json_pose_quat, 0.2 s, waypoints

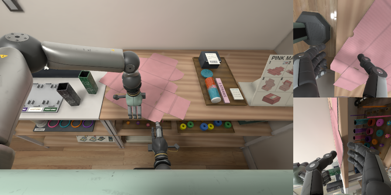R 394 -56 873, 97 5 -23, -23 -1 -97, 28, tips 0 -23 144, 23 22 146, 0 22 146, -23 22 146. L 475 59 939, 0 -1 -100, 100 1 0, 85, tips 0 51 145, 23 -50 147, 0 -51 147, -23 -51 147. Base. Head 0 56. Camera 123 2 1563, 56 0 -83, 0 -100 0
{"right": {"position": [0.394, -0.056, 0.873], "rotation": [0.450, -0.570, 0.539, -0.426], "gripper": 0.028, "thumb": [0.000, -0.023, 0.144], "index": [0.023, 0.022, 0.146], "middle": [0.000, 0.022, 0.146], "ring": [-0.023, 0.022, 0.146]}, "left": {"position": [0.475, 0.059, 0.939], "rotation": [0.002, 0.704, 0.710, -0.003], "gripper": 0.085, "thumb": [0.000, 0.051, 0.145], "index": [0.023, -0.050, 0.147], "middle": [0.000, -0.051, 0.147], "ring": [-0.023, -0.051, 0.147]}, "base": [0.000, 0.000, 0.000], "head": [0.001, 0.976]}

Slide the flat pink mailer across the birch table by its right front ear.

{"right": {"position": [0.396, -0.056, 0.872], "rotation": [0.451, -0.571, 0.538, -0.425], "gripper": 0.030, "thumb": [0.000, -0.025, 0.145], "index": [0.023, 0.024, 0.146], "middle": [0.000, 0.024, 0.146], "ring": [-0.023, 0.024, 0.146]}, "left": {"position": [0.476, 0.058, 0.938], "rotation": [0.001, 0.704, 0.710, -0.003], "gripper": 0.084, "thumb": [0.000, 0.052, 0.145]}}
